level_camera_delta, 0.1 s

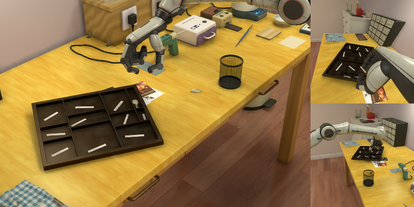R -51 808 1352, 3 91 -40, -99 -4 -16, 12, tips 24 43 155, 25 91 156, 9 62 105, -14 57 94, -30 56 84. Camera 952, -1 57 82, 100 1 0

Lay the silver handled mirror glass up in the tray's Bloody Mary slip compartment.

done
